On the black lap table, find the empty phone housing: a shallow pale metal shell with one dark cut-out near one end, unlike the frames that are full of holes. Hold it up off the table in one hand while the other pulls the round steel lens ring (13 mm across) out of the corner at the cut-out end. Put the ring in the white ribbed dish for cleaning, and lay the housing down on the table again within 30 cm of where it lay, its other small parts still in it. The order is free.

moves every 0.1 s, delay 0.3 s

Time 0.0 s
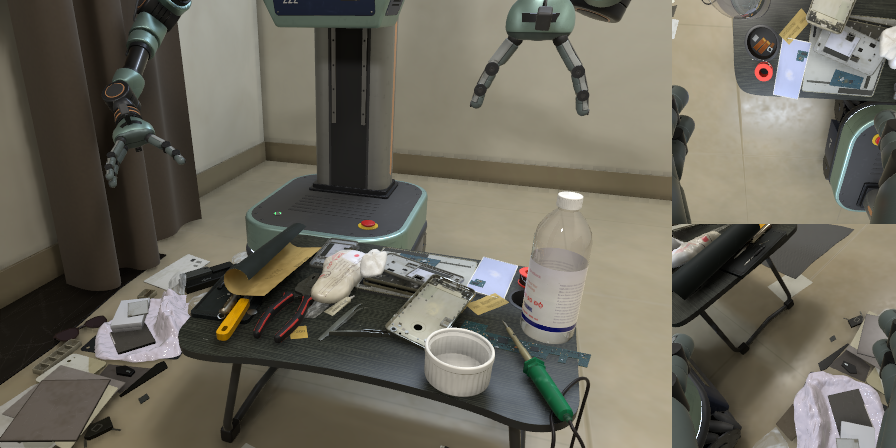C522 R398579523543549424410516460126t500425646i512574647m488574647e384500627 L572532447500600500406500534126t500575645i512426647m488426647e622492506

R500499500 L500499501
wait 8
R500499499t500501500i500499500m500499500 L500500500499501500500t500499500i500501500m500501500
R498495491499499496500t500509500i500491500m500491500 L498503499497507499500t500491500i500509500m500509500
R495491481498499492500t500512500i500488500m500488500 L495506499494514497500t500488500i500512500m500512500
R493488472500498489500t500511500i500489500m500489500 L491510498491520496500t500489500i500511500m500511500
R494486465502496487500t500508499i500490499m500490499 L490512497490525495500t500491500i500511500m500511500
R494484458507495485500t500507500i500489500m500489500 L488515496491530494500t500493500i500504500m500504500
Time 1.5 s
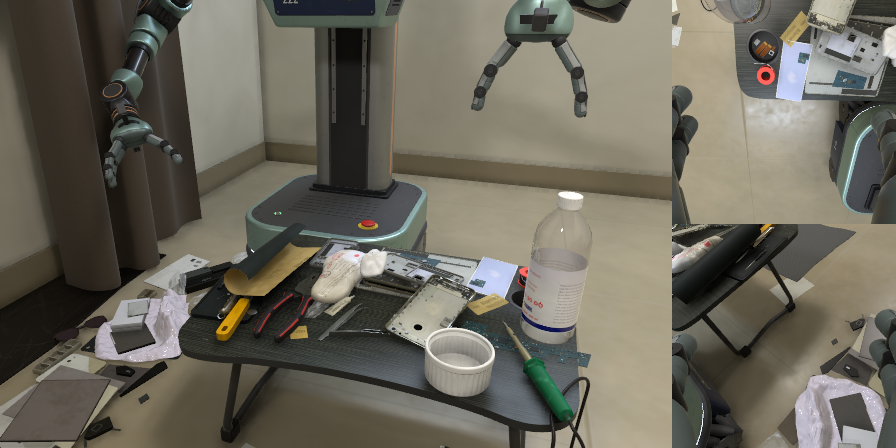C522 R397578519546545424411521459116t500433646i512566647m488566647e385504626 L571533447502600496410503543117t500568646i512434647m488434647e622493507

R495483453512494484500t500506500i500489500m500489500 L487518495492532493500i500504500m500504500
R494482450518495486500t500506500i500488500m500488500 L485520494494533493500t500503500
R494482450522497488500t500507500i500496500m500496500 L486520494496533493500t500504500
R493481451526500491500t500507500i500496500m500496500 L485521493499534493500t500499500i500502500m500502500
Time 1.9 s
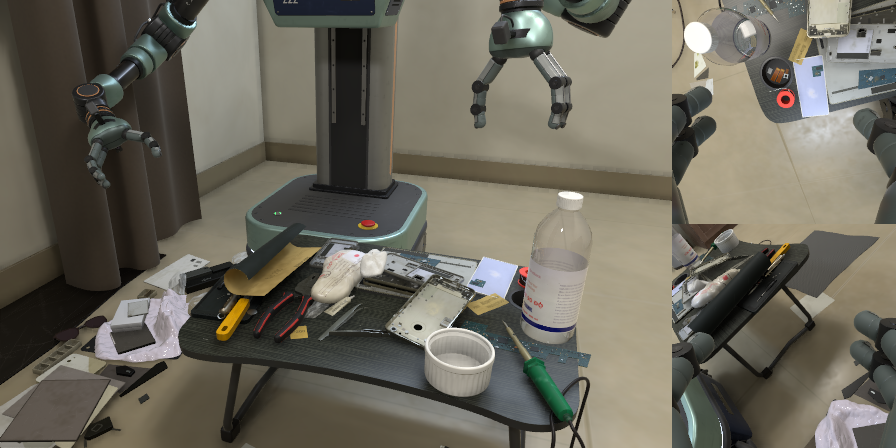C522 R394571500562541433423546456092t500443646i512552647m488552647e390521611 L566541444505598480440519577098t500558646i512442647m488442647e618503509

R493481455528502494500t500508500i500497500m500497500 L485522493501535494500t500490501i500507501m500507501
R492481458529505496500t500501500i500495500m500495500 L484522492503536496500t500497500i500501500m500501500
R492482462528508498500i500498500m500498500 L484522492505535497500t500494500i500504500m500504500
R493483464528510501500t500503500 L483523491506536499500t500489500i500509500m500509500
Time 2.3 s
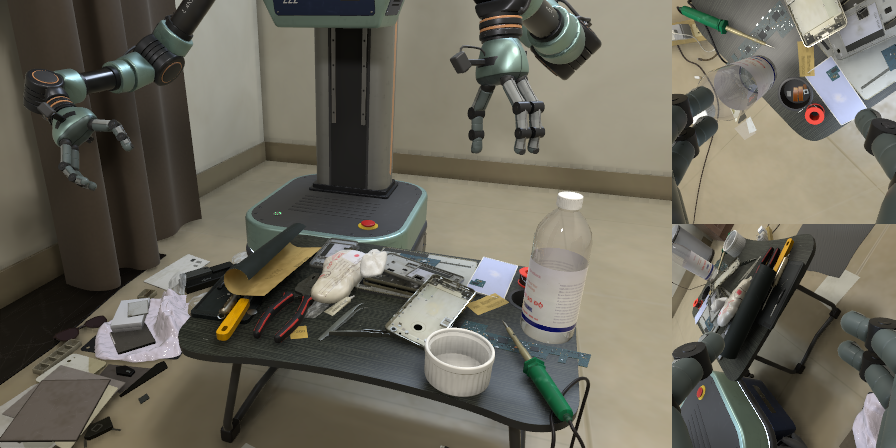C522 R392565482568552449430566474080t500450646i512547647m488547647e392530581 L560549441504597477479523595096t500558646i512445647m488445647e606521511

R494484466527512502500t500509500i500494500m500494500 L484523492506536501500t500501500i500500499m500500499
R496484470526514504500t500503500i500501500m500501500 L485522492505535502500t500504499i500496499m500496499
R497483472525515505500t500504500i500497500m500497500 L484522492505536502500
R499484475524515507500t500498500i500503500m500503500 L485521492505536503500t500504499i500496500m500496500
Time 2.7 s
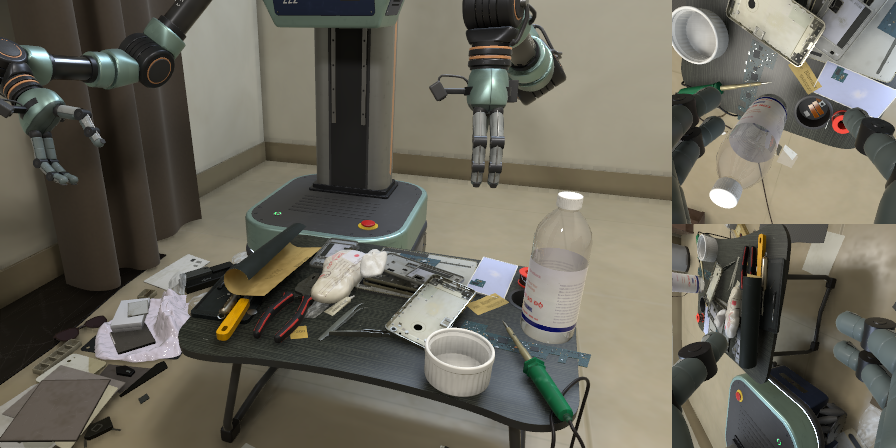C522 R388558466562570466430570516070t500455646i512542647m488542647e394525556 L552560437494599487535515593083t500551647i512450647m488450647e594530510

R500485476523516508500 L485520492505536503500
R501486479522517509500 L487519492504535503500
R501485480521518511500 L488519492503536503500
R502486483519517513500 L490519493502535503500
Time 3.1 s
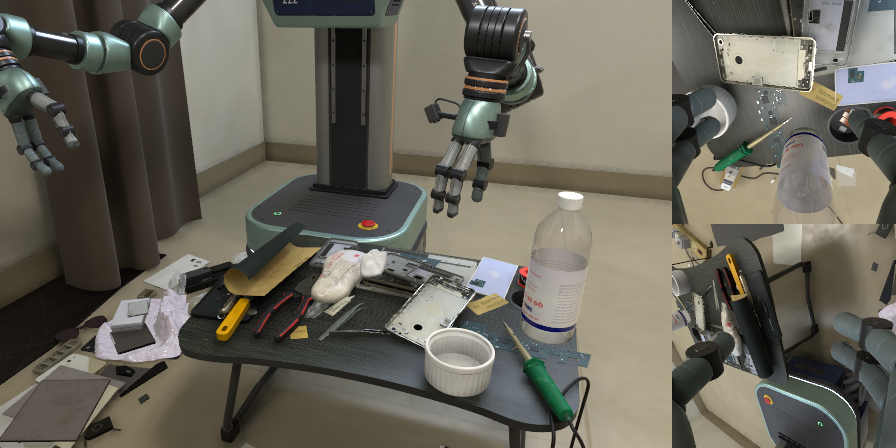C522 R387552456549585480432551553072t500454646i512544647m488544647e398516537 L546569434486599499575511565095t500556646i512445647m488445647e583534506

R503486485518517515500 L492518494501536502500
R503486487516516516500 L494517494500536501500
R503487489514515517500 L496516494500535501500
R503487490511513517500 L498514495500533500500
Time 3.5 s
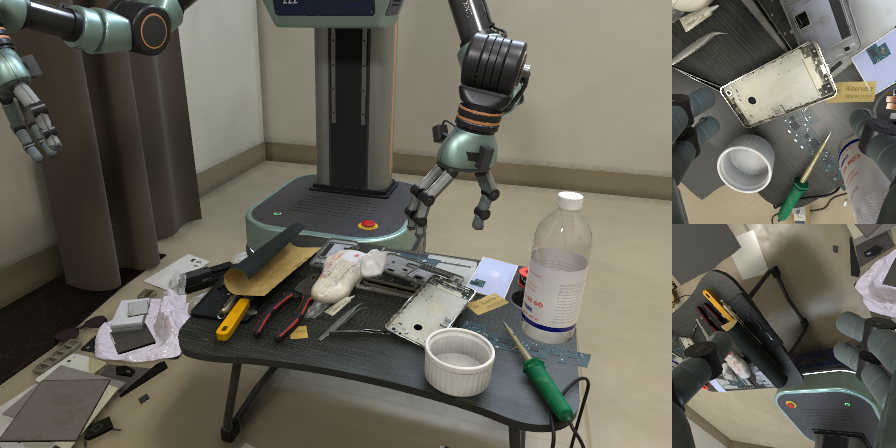C522 R388548449532595494441525577073t500454646i512545647m488545647e405505523 L542577432485598509596512526095t500557646i512445647m488445647e573534501

R503488492509512517500 L500513496500532499500
R502488494507510516500 L502511497500529499500
R502489495506508515500 L503509498501525499500
R501490496504506513500 L503507499501521498500
